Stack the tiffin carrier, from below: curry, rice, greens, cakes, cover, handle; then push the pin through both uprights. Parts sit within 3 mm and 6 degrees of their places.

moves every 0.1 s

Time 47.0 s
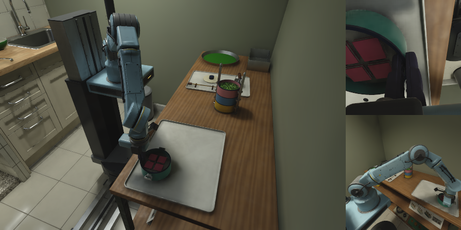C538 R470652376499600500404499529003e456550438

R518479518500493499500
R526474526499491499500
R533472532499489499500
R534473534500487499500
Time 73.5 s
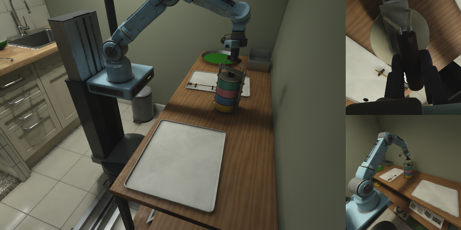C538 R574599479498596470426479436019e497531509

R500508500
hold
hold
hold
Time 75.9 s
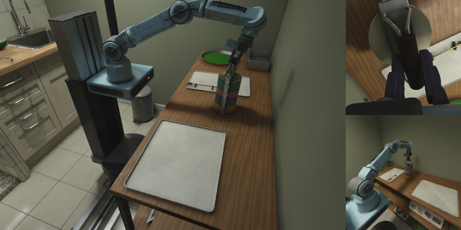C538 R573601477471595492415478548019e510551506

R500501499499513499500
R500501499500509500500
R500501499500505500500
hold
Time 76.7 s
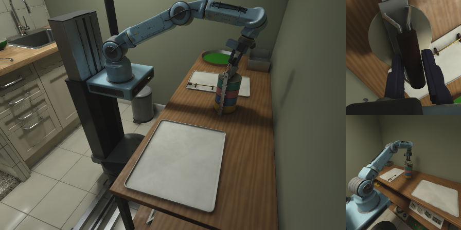C538 R573601477471596495420479557026e510552505

hold
hold
hold
hold
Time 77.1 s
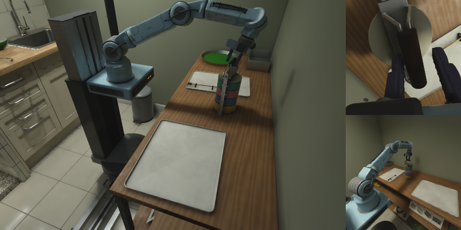C538 R573601477471596495421479557034e510552505

hold
R503493500
R505485500
R504482500500498500500
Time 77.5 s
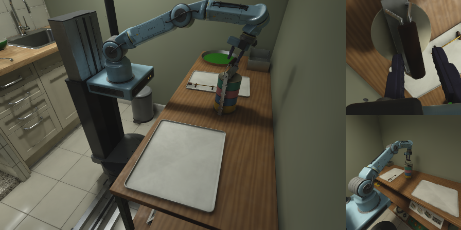C538 R574597477471596495420479557034e511554504

R501482502500496500500
R497485507500494499500
R493490512500493499497
R488496517500490498500e481462516
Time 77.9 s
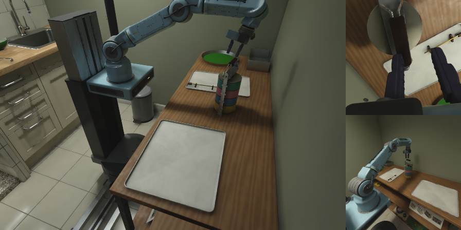C538 R572591481473596492415480549031e509549507

R485503521501488498500
R482507525501486498500
R482511526501484498500
R481514527501483497500
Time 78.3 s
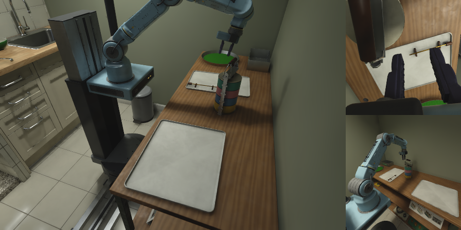C538 R566595490478597489407482531031e499532514

R482516526502483497500
R482517525502482498500
R483518524502482498500
R484517523502483498500
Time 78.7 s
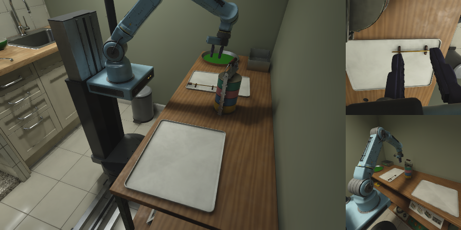C538 R557603502486598486401486501031e490523519

R485517522502483498500
R485518521502482499500
R485519522502482499500
R485519522502483498500
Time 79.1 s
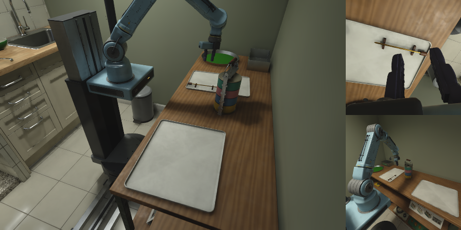C538 R551610510491599486403488477031e486519522

R486519521503483499500
R486519521503482499500
R486520520502482499500
R485520521502483499500
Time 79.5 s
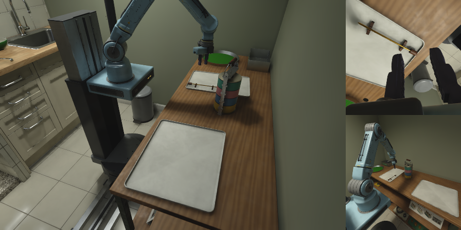C538 R544620521497599488415492448031e484517523

R485521521503483500500
R485521521503482500500
R486522520503483500500
R486523521503483500500
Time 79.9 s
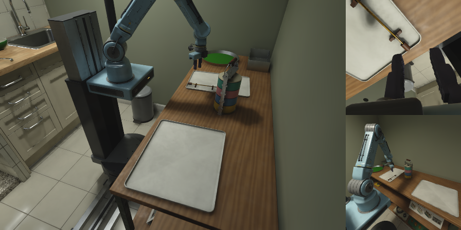C538 R538630530500600493432495427031e485518524

R485525521503482500500
R485526521503482500500
R485527520503483501500
R486530519503483501500
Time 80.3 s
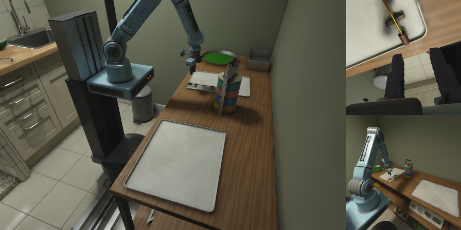C538 R532640538501600497451497413031e489522526

R487531517502484501500
R490527514502487501500
R494521508502491500500
R498513503501494500500
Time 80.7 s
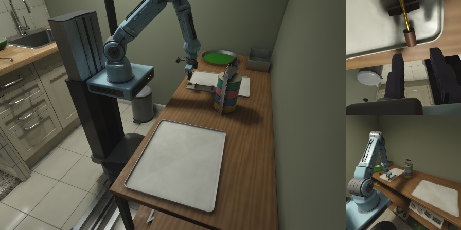C538 R527652544500600500470500405031e495528528

R500505501
hold
hold
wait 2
R500505499
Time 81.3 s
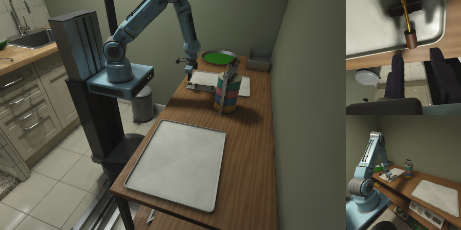C538 R527654544500600500472500404031e496529529

R500511499
R500516500
R500519500
R500517500
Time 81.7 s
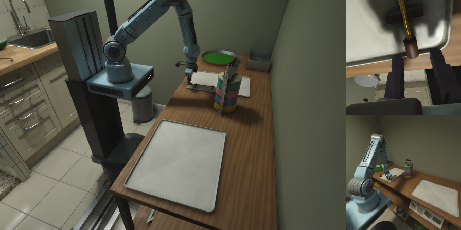C538 R527660544500600500472500404031e500534530

R500514500
R499507498
R499502496
R499500497
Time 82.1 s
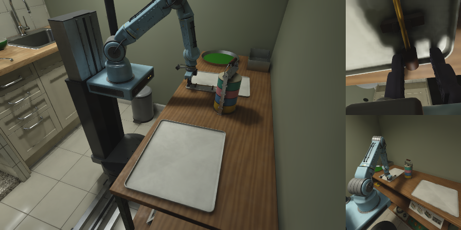C538 R527664543500600500472500404031e502537531

hold
hold
R500500500500500500469
hold
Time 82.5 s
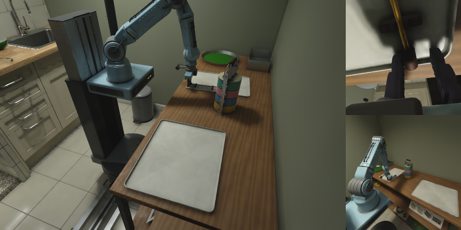C538 R527664543500600500472500404028e502537531

hold
hold
hold
hold
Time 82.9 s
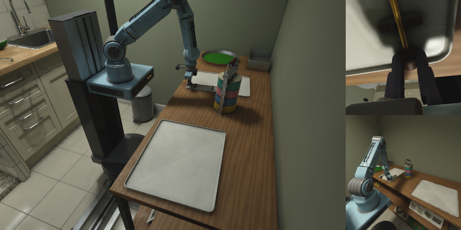C538 R527664543500600500472500404014e502537531

hold
hold
R500492500
R500483500
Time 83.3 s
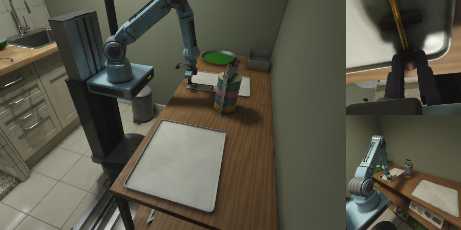C538 R527661543500600500472500404014e501535531

R501472500502505499500
R503463501503511499500e479474481
R504455500504515498500
R506451500505516498500
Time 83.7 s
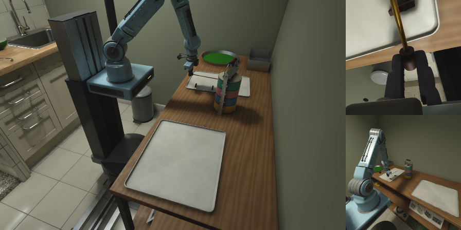C538 R529644543503600505455505411014e492525524

R509452500506516498500
R512455500505517497500
R513457500505517496500
R515458500505517496500
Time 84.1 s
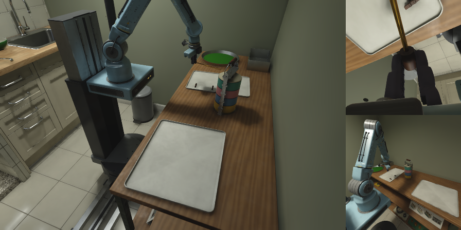C538 R534624543510599511435515426014e479514519

R518460498504518496500
R521463498504517496500
R523465499504517496500
R525467498503517495500
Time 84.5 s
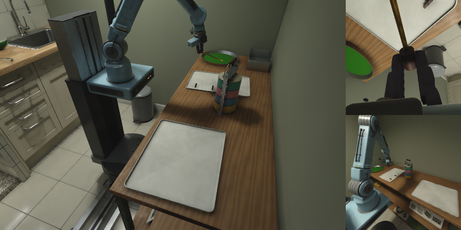C538 R543608543519597513418523447014e471509519

R528468498503517495500
R530472497502517495500
R533475495502517495500
R534477497502517494500
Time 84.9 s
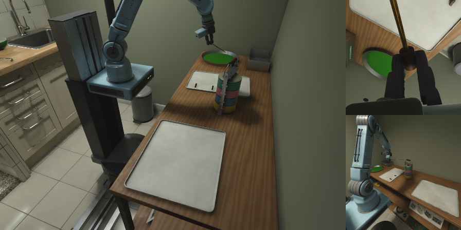C538 R557595541530595510410531471014e471508522

R536481496501517494500
R538484495501517494500
R540488495501517494500
R541491495500517494500
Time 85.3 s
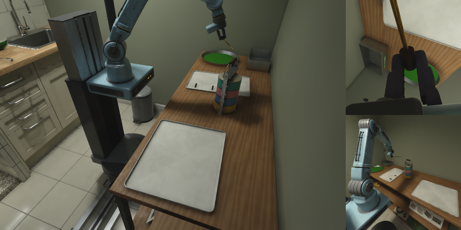C538 R574588539539592502408539496014e477512527

R542496495500517494500
R543500495499517494500e528522513
R544506494499517494500
R544512493499517494500
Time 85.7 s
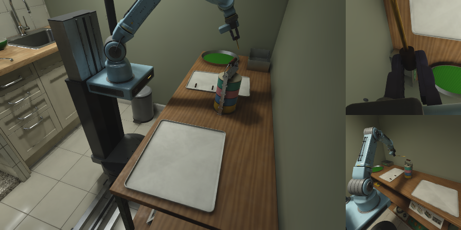C538 R593589537546588490414547519014e489522533

R541521494498517494500
R538528494498517494500
R531535495498516495500
R522538496497515495500
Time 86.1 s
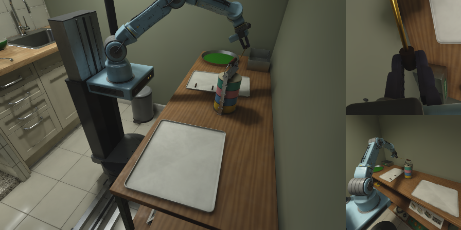C538 R608602534548584475425554538014e503540542

R511532498498511496500
R504522499499506498500
R500511498499503499500
R500504499
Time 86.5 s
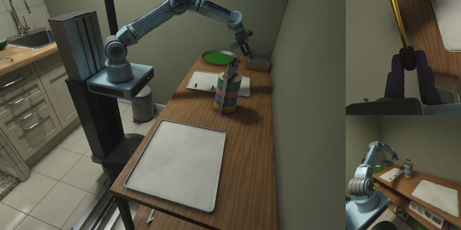C538 R610610534549582469431558544014e506548547

hold
hold
R496500496
R493499494501500500500
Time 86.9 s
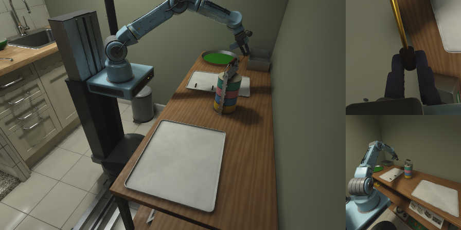C538 R609610533549582469431558544014e506547547

R494498493
R496499494
R496501494
R496500495
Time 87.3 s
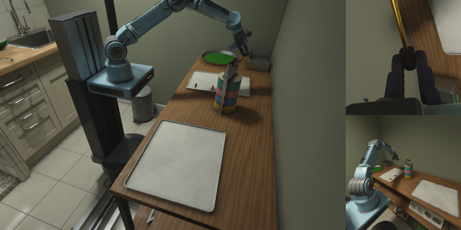C538 R607610530549582470431557544014e505544545

R497499495
R497500495
R496500493
R495500491
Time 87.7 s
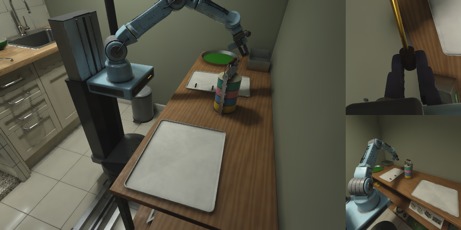C538 R606610529549582470431558544014e504542545

R496501490
R496500492
R497500495
hold
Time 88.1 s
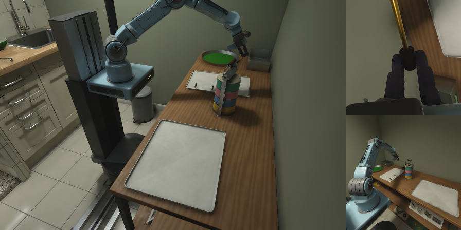C538 R605610527549582470431558544014e503541544

hold
hold
R501501500
R501501503499499501500
R491500509500493500500
